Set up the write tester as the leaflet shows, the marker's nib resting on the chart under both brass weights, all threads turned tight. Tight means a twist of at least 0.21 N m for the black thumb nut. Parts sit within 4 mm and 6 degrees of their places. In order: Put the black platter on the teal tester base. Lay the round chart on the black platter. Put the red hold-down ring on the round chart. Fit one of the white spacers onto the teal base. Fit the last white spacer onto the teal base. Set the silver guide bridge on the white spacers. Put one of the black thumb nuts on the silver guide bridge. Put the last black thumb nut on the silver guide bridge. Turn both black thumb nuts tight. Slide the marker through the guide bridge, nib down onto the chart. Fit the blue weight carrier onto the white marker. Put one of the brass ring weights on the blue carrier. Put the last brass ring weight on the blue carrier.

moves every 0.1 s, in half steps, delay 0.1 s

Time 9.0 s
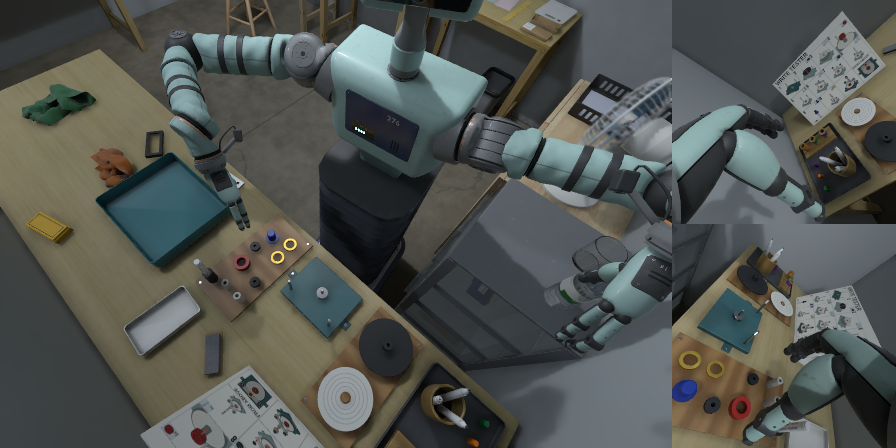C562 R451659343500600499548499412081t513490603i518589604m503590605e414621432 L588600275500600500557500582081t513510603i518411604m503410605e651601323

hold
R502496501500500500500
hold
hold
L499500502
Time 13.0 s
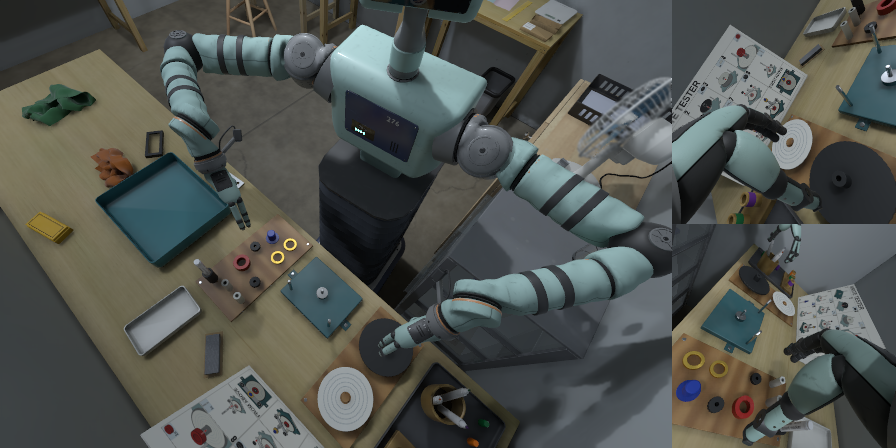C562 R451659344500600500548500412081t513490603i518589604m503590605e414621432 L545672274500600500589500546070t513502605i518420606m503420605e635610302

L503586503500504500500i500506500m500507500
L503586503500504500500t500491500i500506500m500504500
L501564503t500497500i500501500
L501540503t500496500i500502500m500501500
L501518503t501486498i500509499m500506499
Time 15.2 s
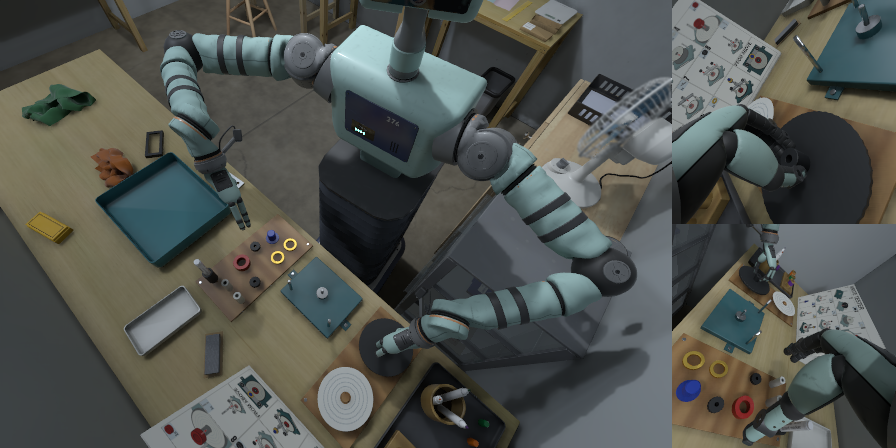C562 R451659344500600500548500412081t513490603i518589604m503590605e414621432 L545702274500600501590500543019t513477605i518445606m504445605e632629299

Lt501491497i500507498m500503499
Lt501483494i499511496m500505498
Lt501482494m500505498
Lt501482494i499512496m500507498
L500494500
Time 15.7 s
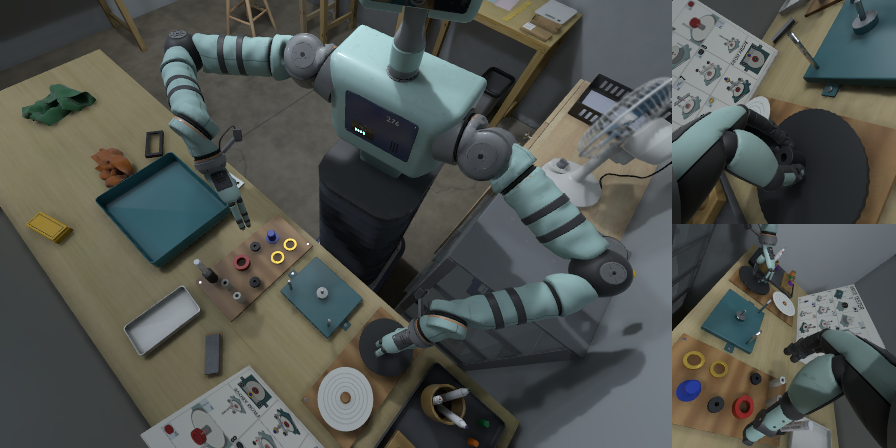C562 R451659344500600500548500412081t513490603i518589604m503590605e414621432 L545704274500600500591500542016t513476604i518447605m503446605e632630299

L501482503
L498466504
L492442509500504500500
L479426519500508500500
L458422536500512500500
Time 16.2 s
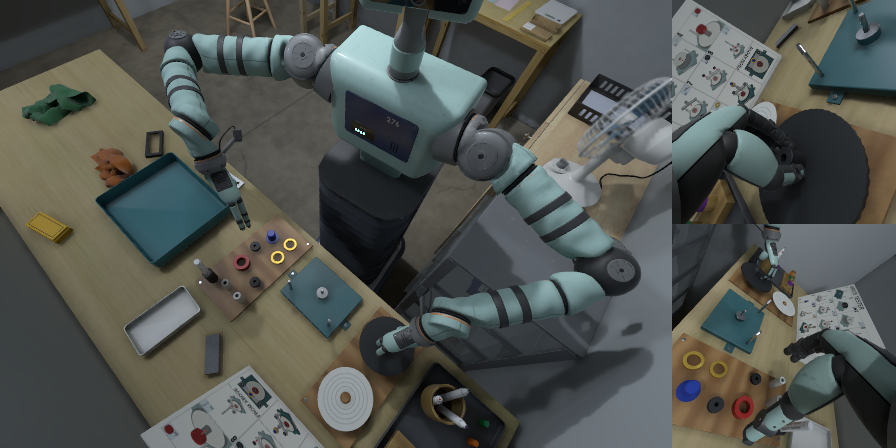C562 R452659343500600500548500412081t513490603i518589604m503590605e414621432 L544697275500600500591500541016t513476604i518447605m503446605e632626299

L438430552500518500500
L425444561502522501500
L421456566502522501500
L418470569500522500500
L415484570499524502500
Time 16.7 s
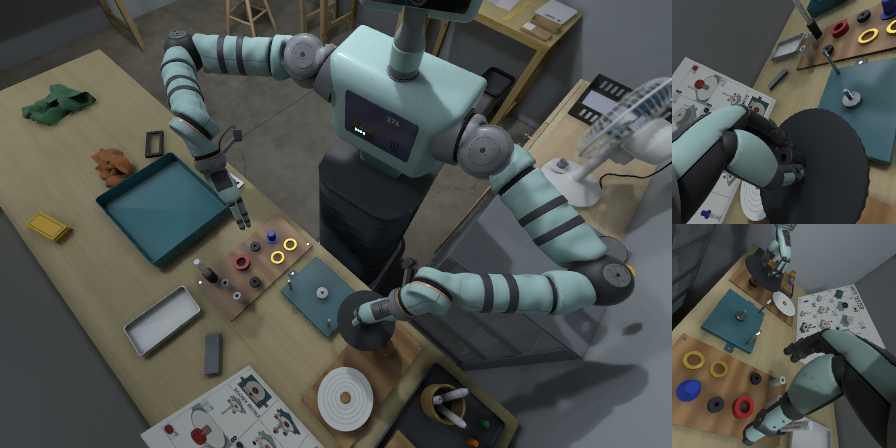C562 R451659344500600500548500412081t513490603i518589604m503590605e414621432 L527681288501600500597499526016t513476604i518447605m503446605e623625293

L418504569499524502500
L423524567500520500500
L440546553502518501500
L458560536501514503500
L480554520499510502500
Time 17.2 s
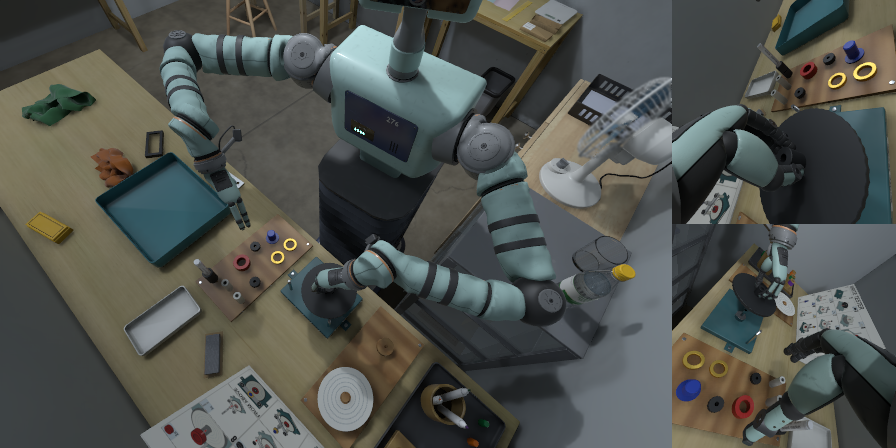C562 R451659344500600500548500412081t513490603i518589604m503590605e414621432 L506685305501600500600499505016t513476604i518447605m503446605e600638287

L496536509
L503516503
hold
L503498499
hold
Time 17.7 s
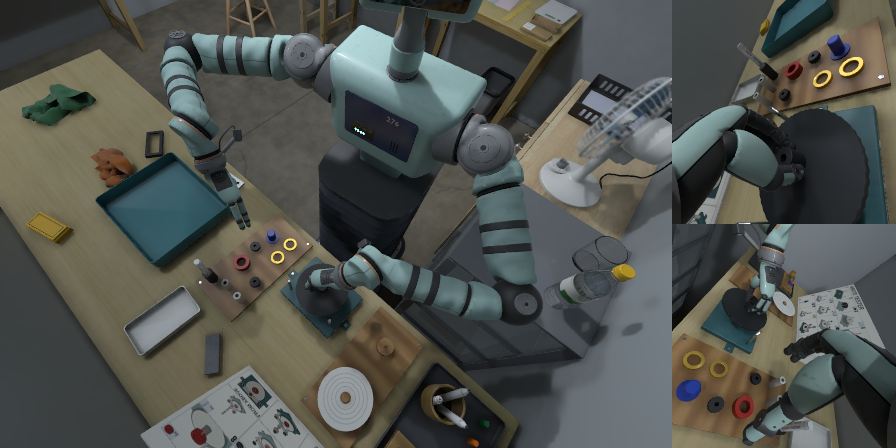C562 R451659344500600500548500412081t513490603i518589604m503590605e414621432 L503694308500600500600500501016t513476604i518447605m503446605e597645289

L502498501
L503502503495500502500
L504506506491502505500
L504516506m501507496
L502526505497500501500
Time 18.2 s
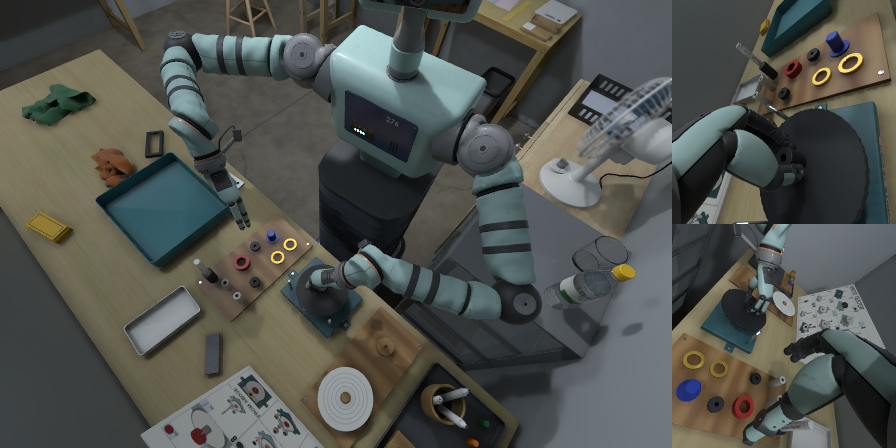C562 R451659344500600500548500412081t513490603i518589604m503590605e414621432 L503695308498600497600502500016t513476604i518447605m503446605e598646289

L501528503
L501522503
L501510503
hold
hold
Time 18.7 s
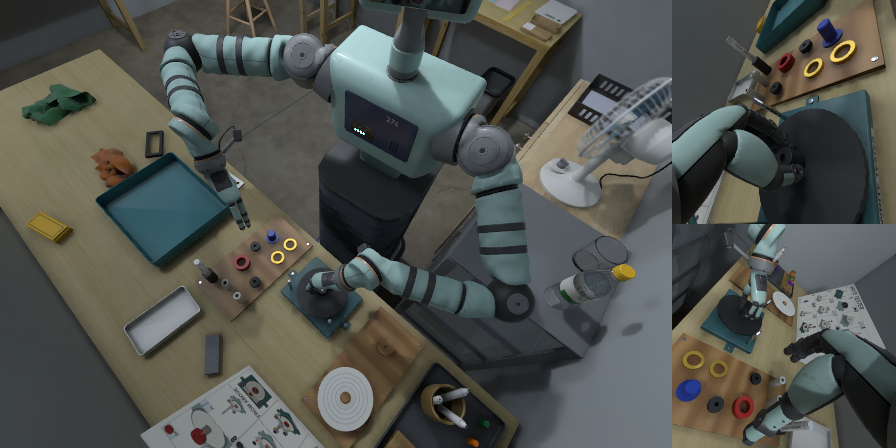C562 R451659344500600500548500412081t513490603i518589604m503590605e414621432 L503702308498600496600502500016t512476604i518448605m503446605e598651291

L501498503t501491498i500506498m500504499
L501498503500502500500t501500500i500501500m500501500
Lt500501500i500499500m500499500
L502498501500498500500t500501500i500498500m500498500
L502496501t500502500i500498500m500498500
L502492501t500502500i500497500m500497500
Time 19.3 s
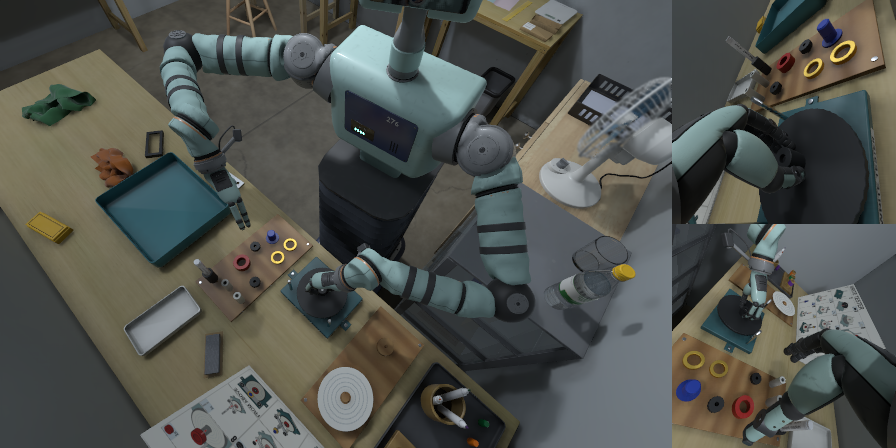C562 R451659344500600500548500412081t513490603i518589604m503590605e414621432 L503702308498600496600502500020t512478604i518446605m503444605e598650291

L502484501t501506500i500493500m500494500
L502472501498502499500t501504500m500495500
L505452498490510498500
L510440491482520497500
L518444477471532492500m501500500
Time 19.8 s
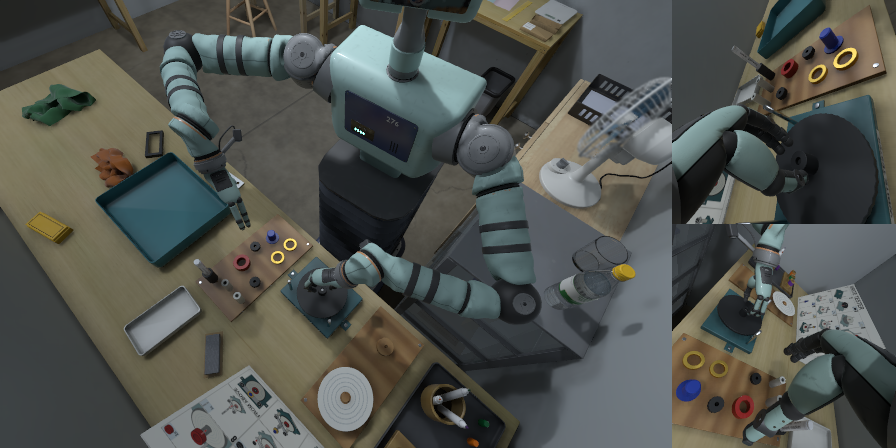C562 R451659344500600500548500412081t513490603i518589604m503590605e414621432 L504694308499600491600501495031t513482604i518439605m503439605e598646289

L529456464462540488500
L535472460457544488500
L535484459457546488500
L534490458459546484500
L533494460461548483500
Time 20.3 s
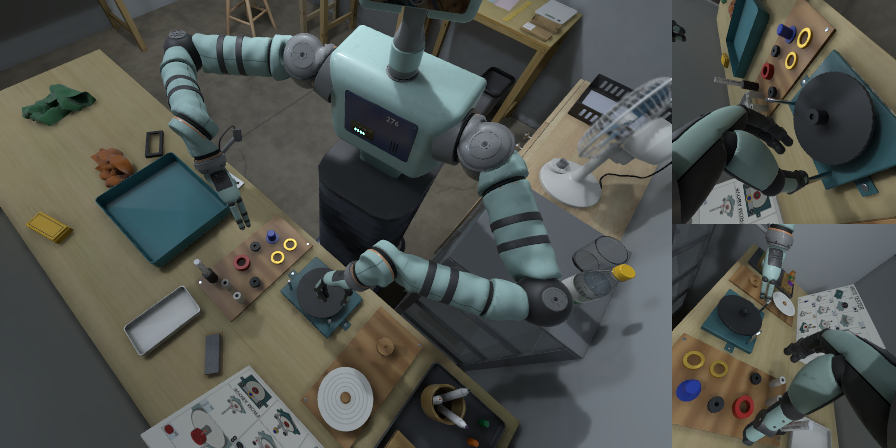C562 R451659344500600500548500412081t513490603i518589604m503590605e414621432 L512686296498589455590482460032t513483604i518439605m504438605e602633286

L533498460462548481500
L534502462462548481500
L533502464462550481500
L532504462463550480500
L533506460466550479500
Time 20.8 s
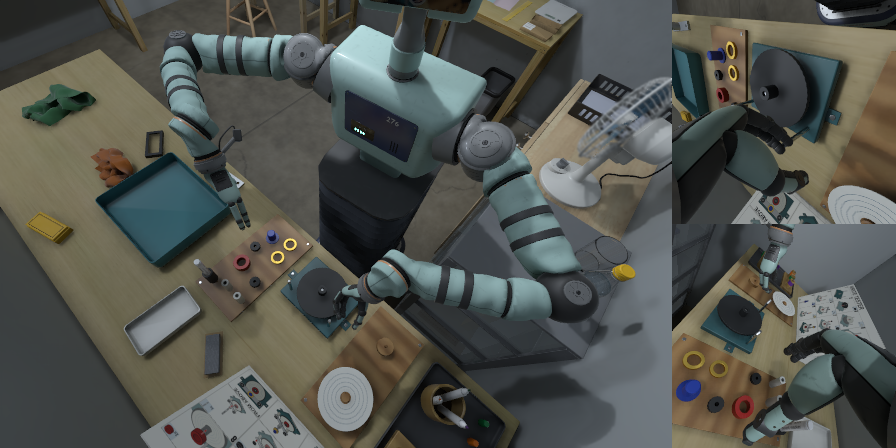C562 R451659344500600500548500412081t513490603i518589604m503590605e414621432 L520686284484570430558449436032t513483604i518439605m504438605e607626287

L533510460468550478500
L533512460468552478500
L533512460468552478500
L535516459471552477500
L536520457474552474500
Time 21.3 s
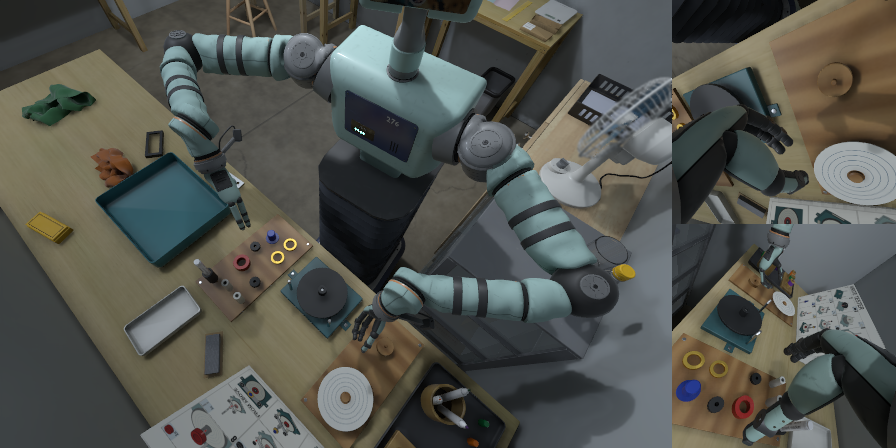C562 R451659344500600500548500412081t513490603i518589604m503590605e414621432 L528689272460553425513422438032t513483604i518439605m504438605e613622288

L534528456476554474500
L532536457476554474500
L526546465477548477500
L518552477482538481500
L511542490490522489500
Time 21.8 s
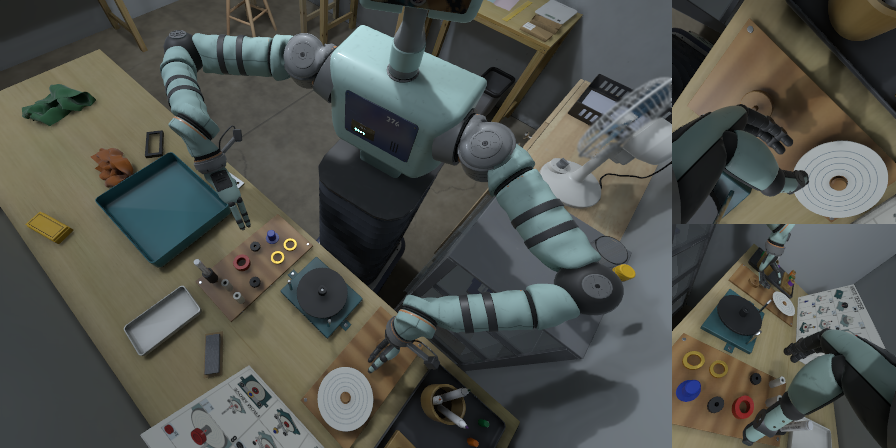C562 R451659344500600500548500412081t513490603i518589604m503590605e414621432 L535700262439550439468413461032t513483604i518439605m504439605e616623290

L504528500
L502524501m500495500
L500520496m500490501
Lm499485502
Lm499483502
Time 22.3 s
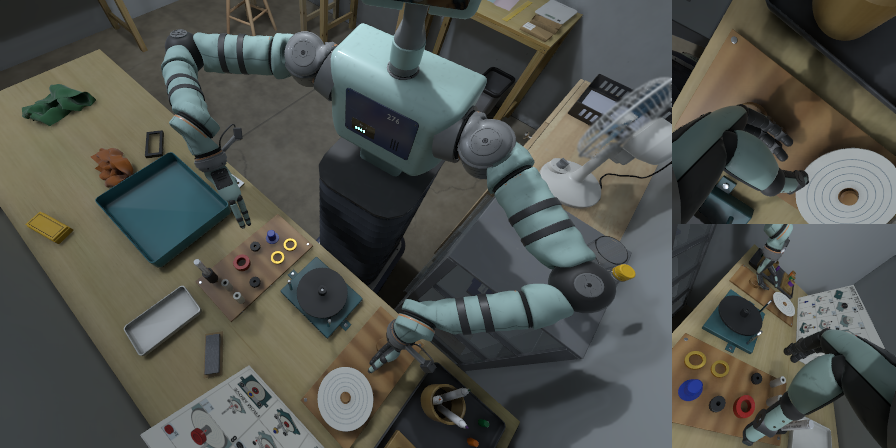C562 R451659344500600500548500412081t513490603i518589604m503590605e414621431 L536703262437552442462415465026t513483604i518439605m504450603e615625289

L499518493t500497500i500503500m499492503
L490520487t500495500i500505500m500495502
L483520479t500495500i500505500m500496502
L472520468t500499500i500501500m500496501
L470518468t500495499i500503499m500496500
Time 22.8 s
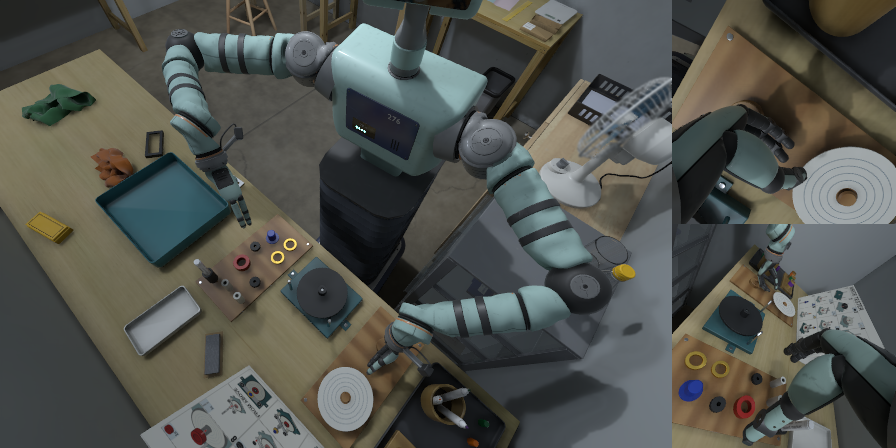C562 R452659345500600500548500412081t513490603i518589604m503590605e414621431 L534705260437553443461415464020t513478604i518443605m504450605e613626289

L476500479t501489497i500506498m500501499
L485496489t501484495i499510497m500501499
L491496496t501487496
L496496498t501494498i500504499
Lt499511504i501494503m500495502
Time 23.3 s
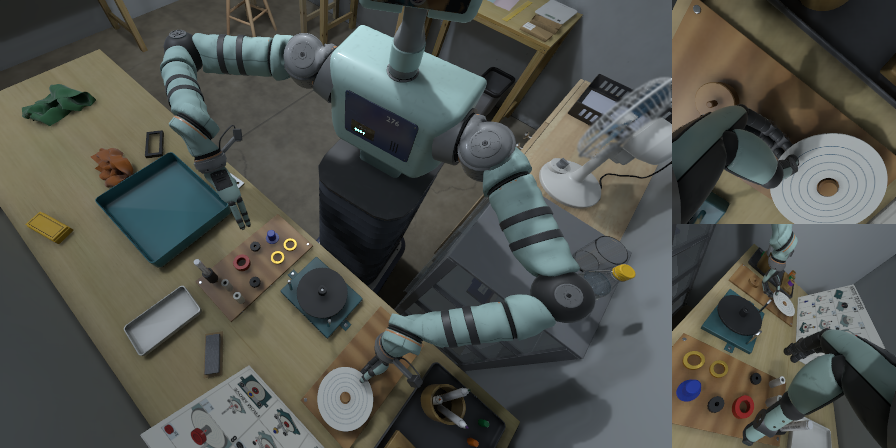C562 R451659344500600500548500412081t513490603i518589604m503590605e414621432 L529707255437550441463414466001t514464600i517452603m504450603e608629287

Lt499515505i501492503
Lt499513504m500495502
Lt500505501i500498500m500496501
Lt500495500i500503500m500501501
Lt500492500i500506500m500504501
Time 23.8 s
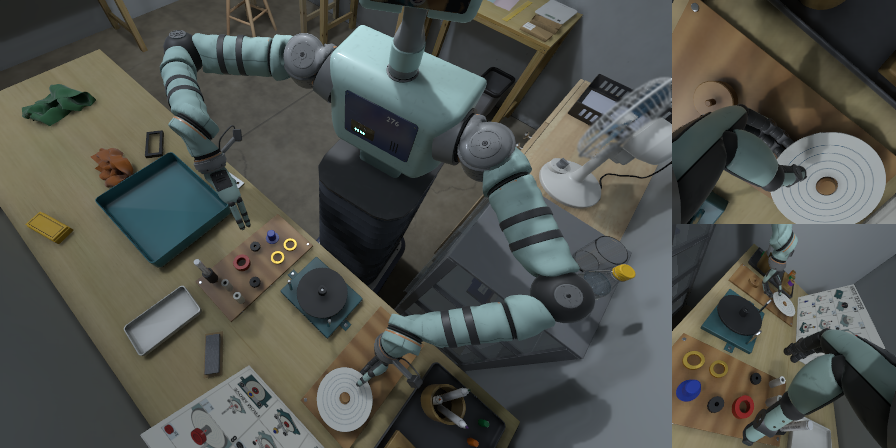C562 R451659344500600500548500412081t513490603i518589604m503590605e414621432 L529706255437550441463413466019t513477605i518445605m504447605e608629287

Lm500504500
Lt500494500i500506500m500506500
Lt500494500i500506500m500506500
Lt500495500i500506500m500505500
Lt500495500i500506500m500505500
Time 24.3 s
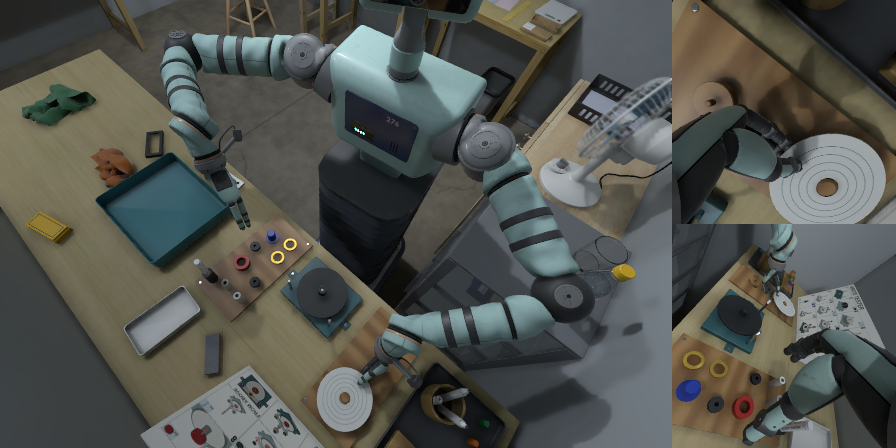C562 R451659344500600500548500412081t513490603i518589604m503590605e414621432 L529707255437550441464413466002t513468605i518453606m504454606e608629287

L502490501496500505500t500495498i499503499m500502499
L502480501489500510500t501490496i499506497m500503498
L501468503483500519500t501485493i499508495m500504496
L501460507480502522500t501487494i499507496m500504497
L500450515482506521500t501486495i499508497m500505498
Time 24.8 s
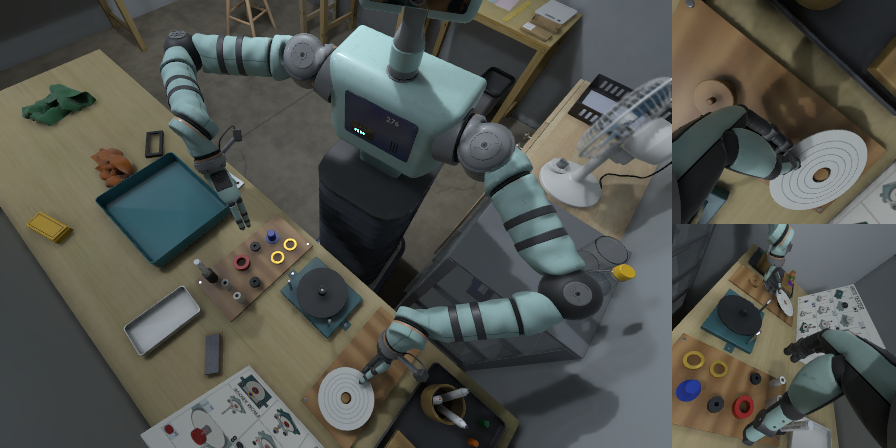C562 R451659344500600500548500412081t513490603i518589604m503590605e414621432 L529701255432538437473407474000t513465604i518456605m503456605e612629289

L497444527487510516500t501487495
L493444541492514508500
L489444550497516503500
L488456558500520500500
L488470562500526500500
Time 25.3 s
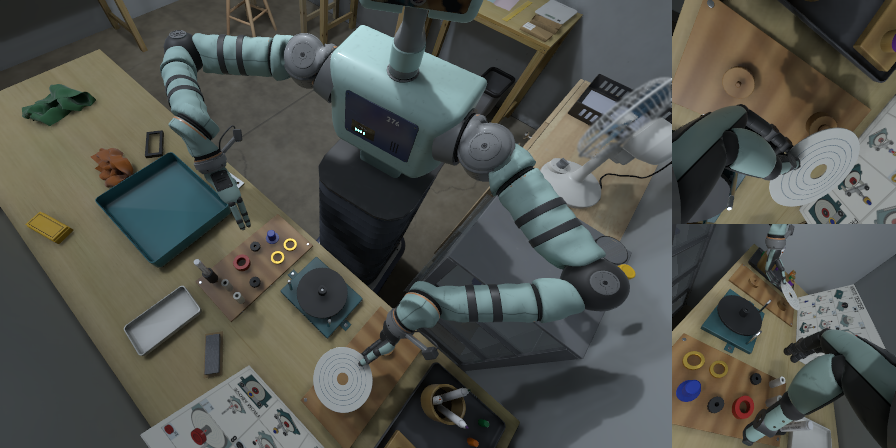C562 R451659344500600500548500412081t513490603i518589604m503590605e414621432 L527687265422526443479403485000t513465604i517456605m503456605e620623291

L485482570500530500500
L484492578500532500500
L484496582502532501500
L484498582502532501500
L482498582500532500500
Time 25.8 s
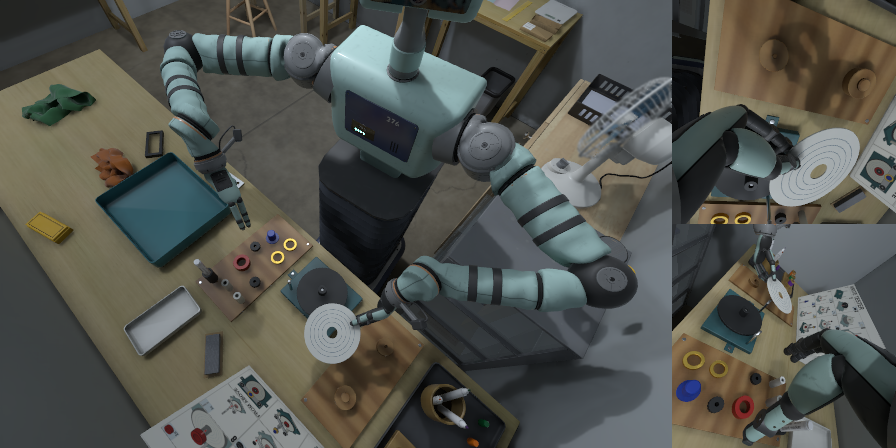C562 R451659344500600500548500412081t513490603i518589604m503590605e414621432 L522684286409526467476403491000t513465604i517456605m503456605e621621292

L482498582500534500500
L483500575500534500500
L487506564500530500500
L492524544500518500500
L494540528
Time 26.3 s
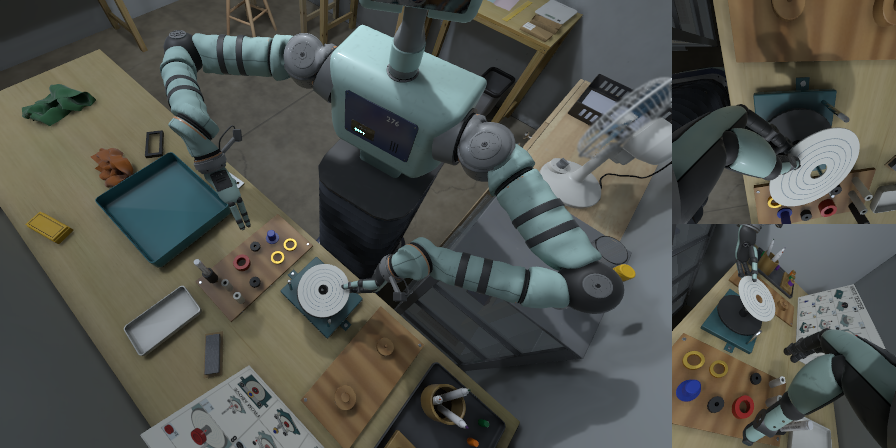C562 R451659344500600500548500412081t513490603i518589604m503590605e414621432 L518686306404526494474403499000t513465604i517456605m503456605e618624290

L499540513
L501530503
L502514501
hold
L501498503
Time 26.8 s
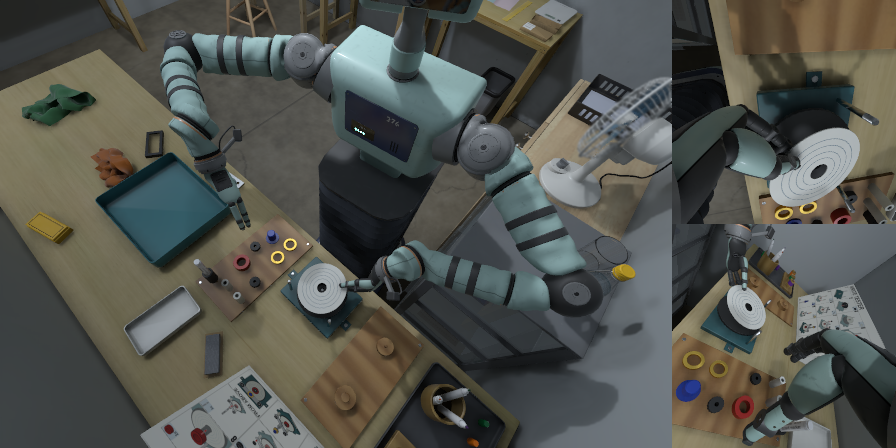C562 R451659344500600500548500412081t513490603i518589604m503590605e414621432 L517694308404526495474403499000t513465604i517456605m503456605e616632290

hold
L502498501
L502504501
L502512501
L500516500
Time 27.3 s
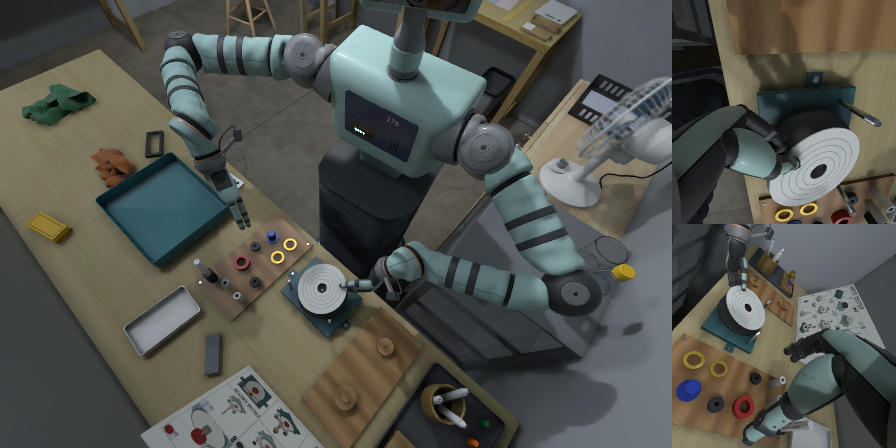C562 R451659344500600500548500412081t513490603i518589604m503590605e414621432 L517695308404526495474404499000t513465604i517456605m503456605e616632290

L500518500501500498500t500487495
L502516501501500487500
L501512503501500477500
L499510502501500477500
L500506500499500482500
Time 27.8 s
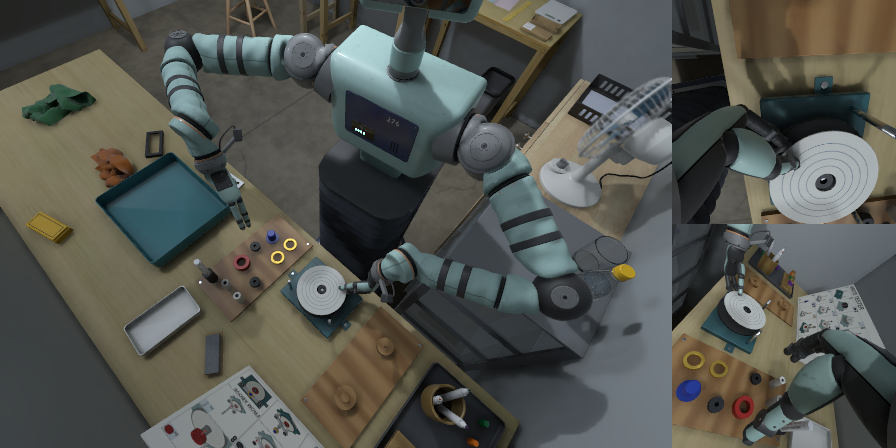C562 R451659344500600500548500412081t513490603i518589604m503590605e414621432 L517700308407537495463407498000t512465604i517455605m503456606e611633289

L501502503500500491500
hold
hold
hold
L502496501
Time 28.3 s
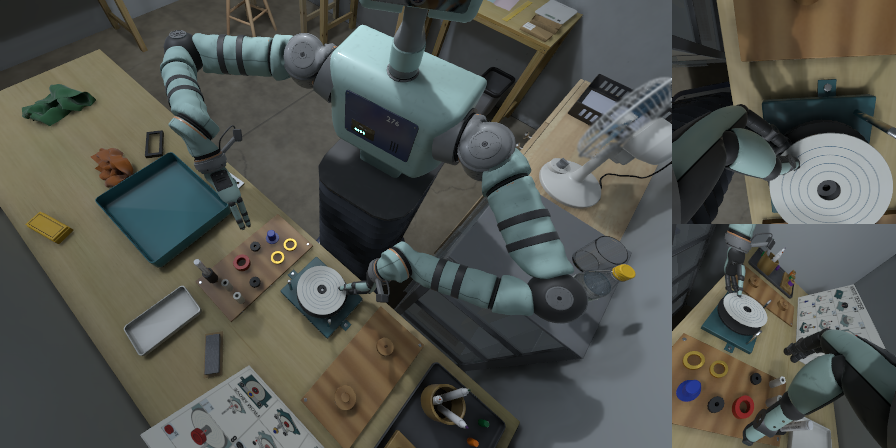C562 R451659344500600500548500412081t513490603i518589604m503590605e414621432 L517701308409542495458409498000t512465604i517455605m503455606e608632288

L504496502
hold
L503502503
hold
hold
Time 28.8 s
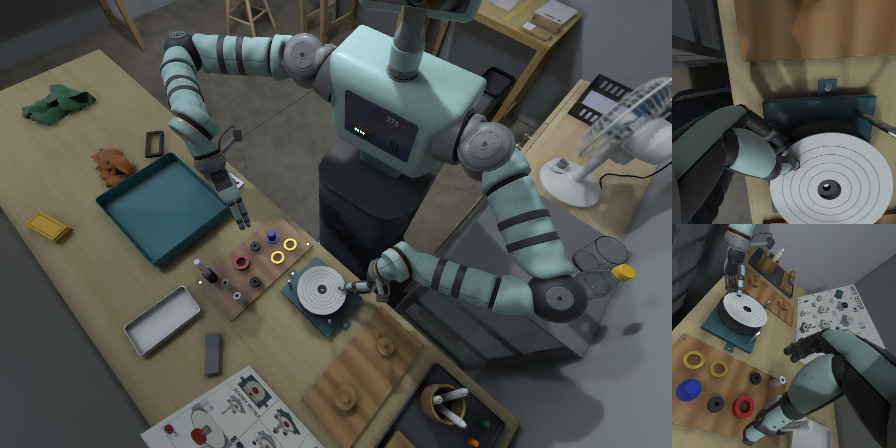C562 R451659344500600500548500412081t513490603i518589604m503590605e414621432 L517701308409542495458409498000t512465604i517455605m503456606e608632288

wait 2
L504500502
hold
L503498503
L503498503
Lm501506496
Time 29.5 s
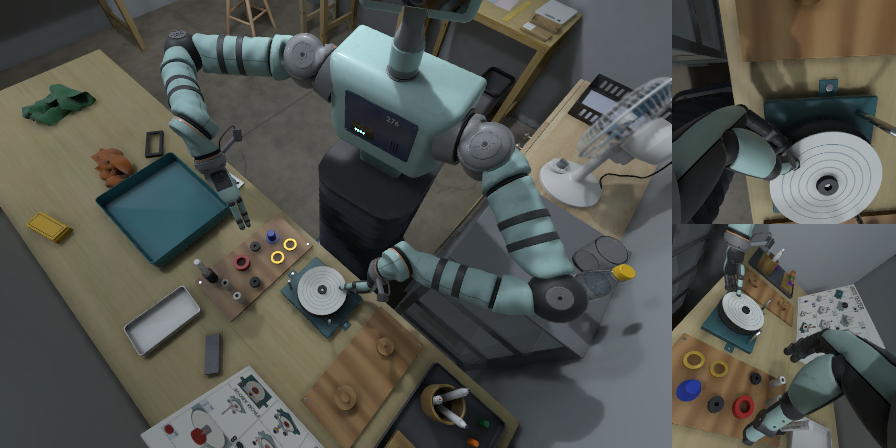C562 R451659344500600500548500412081t513490603i518589604m503590605e414621432 L518701309409542495458409498000t512465604i517455605m503456606e608632288

hold
hold
hold
hold
R499506497500502500500t500505501i500495501m500494500 L502498501498500499500t500494498i500504499m500503499
R497518492500504500500t500510501i500490501m500489500 Lt499500500i500501500m499500500
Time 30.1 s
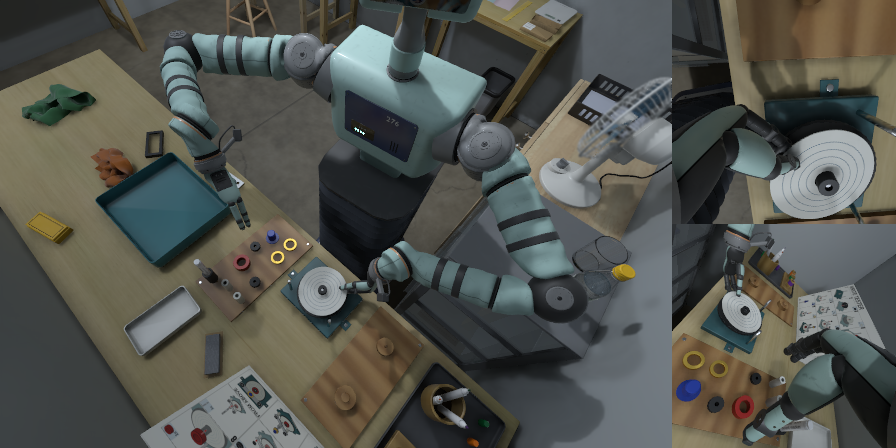C562 R451659344500600500548500412081t513490603i518589604m503590605e414621432 L518701309409542495458409498000t512465604i517455605m504456605e608632288

R495538482500508500500t500510503i500494502m500495501 Lt500501500i500499500m500499500
R489558476500514500500t500502500i500499500m500499500 L504498502t500501500i500498500m500498500
R487574470500518500500t500501500i500499500m500500499 L513498501502500501500t500502500i500497500m500497500
R488584468499522502500t500512501i500491501m500495500 L521498502t500502500i500497500m500496500
R488588468499524502500t501525500i500485500m500490500 L527496503t500503500i500497500m500495500
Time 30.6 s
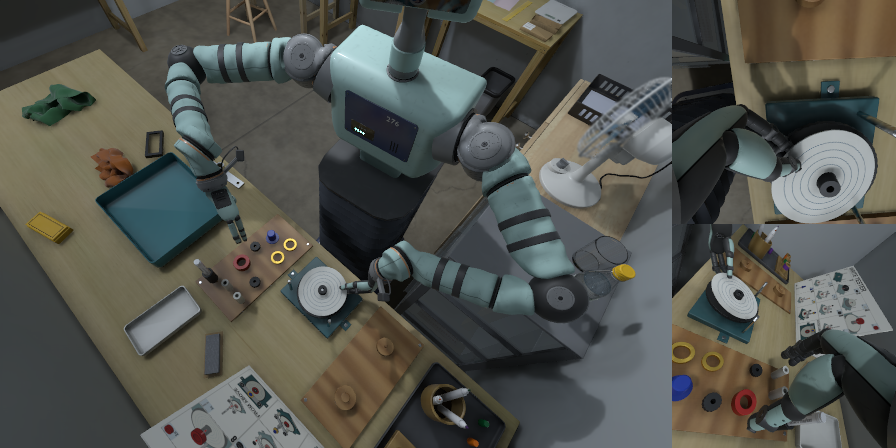C562 R449673338501600500539500408071t513498605i518581607m503583605e414629428 L519701309410542495458409498001t512468605i517453606m503455605e609631288

R487588470499524502500t500500499i500506498m500498500 L532492503
R488580473499522502500i500510497 L525486502
R490568478497516501500i500509498 L514478502
R493550486497510501500t500493499i500501499 L508472501500498500500
R496530494500506500500t500497500 L504468500504494502500t501501500
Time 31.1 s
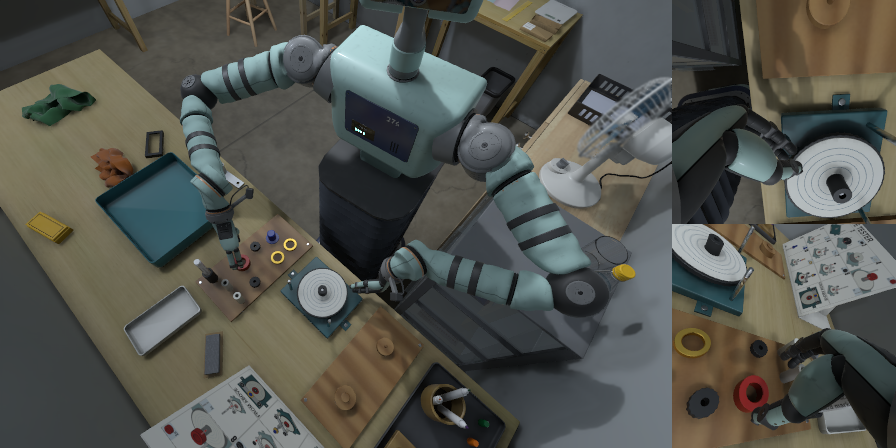C562 R445696330500600500521500402064t513502605i518580606m503579605e418644422 L525699309409542495458409498008t512471605i517450606m503450605e615628290

R498512499 L507462490514480504500
L511458481522464505500
R502496501 L515458471530452506500
L516462468534444508500i501500500
L514464467534444508500
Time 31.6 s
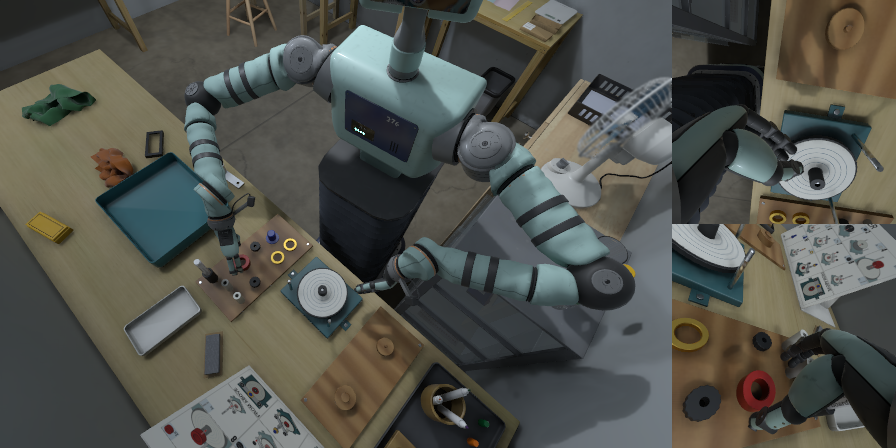C562 R444700329500600500518500402067t513499605i518579606m503579605e419646421 L528689304411541479465410473009t513472605i517450606m503450605e621620292

L514468467535444509500
L514470467536444507500
L515472470536446507500
L513472471538446508500
L511472470538448508500
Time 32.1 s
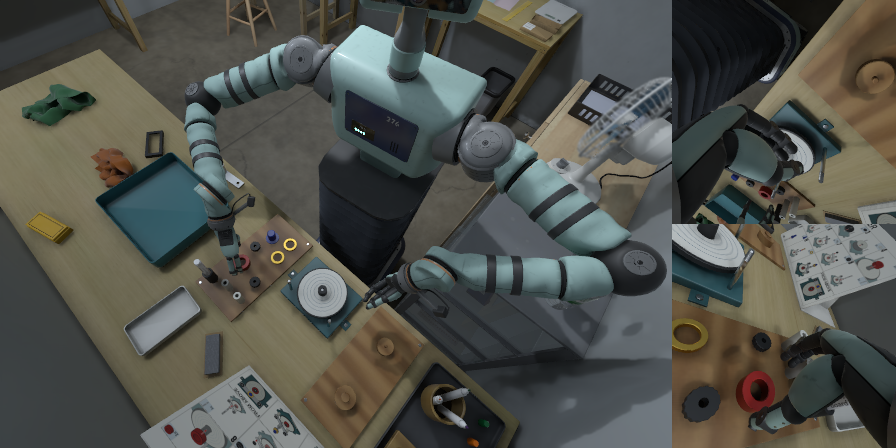C562 R444700329500600500518500402067t513499605i518579606m503579605e419646421 L532681294428548450497426433009t513472605i518450606m503450605e627612296

L512474468539448506500
L512474468541448507500
L512474468541448507500
L514474467541450505500
L514474467543450506500
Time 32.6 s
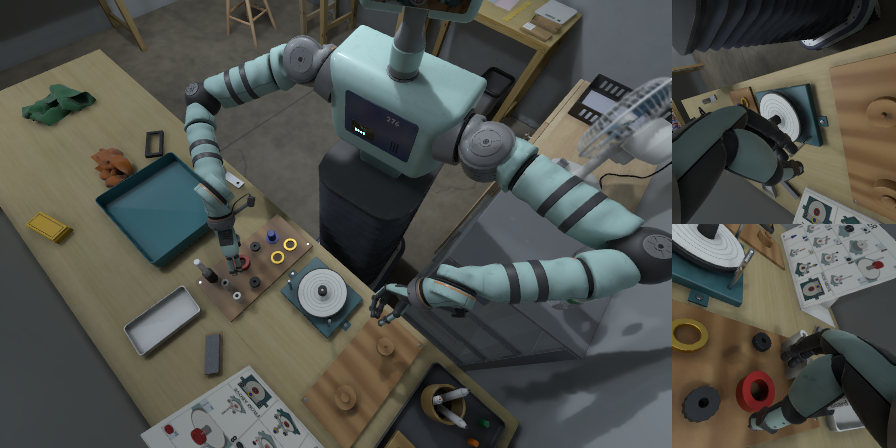C562 R444700329500600500518500402067t513499605i518579606m503579605e419646421 L536675284453566441540457419009t513472605i518450606m503450605e631607299

L513476464543450506500
L514476463543450506500
L515476461543450506500
L516476459544452504500
L516476457544454504500
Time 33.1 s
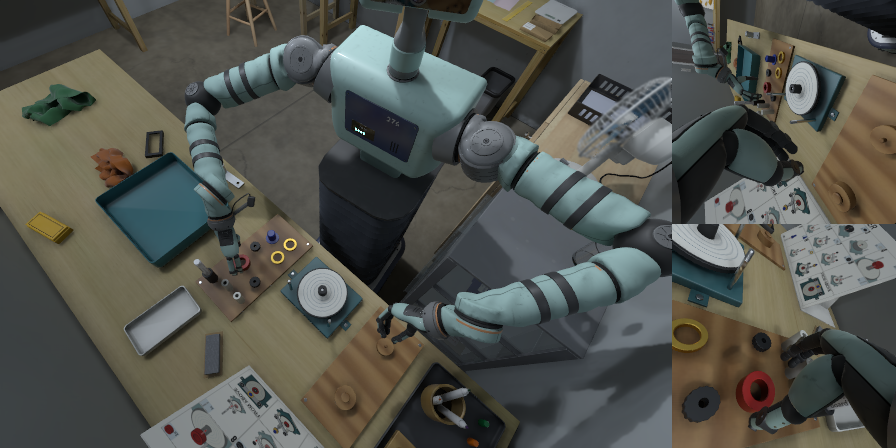C562 R445700329500600500518500402067t513499605i518579606m503579605e419646421 L541670274475587457577491437009t513472605i518450606m503450605e633605301

L518478453546454505500e492498494
L519480451546454505500e490494493
L521484452542458503500e489502491
L520490454538464503500
L514498467527474503500
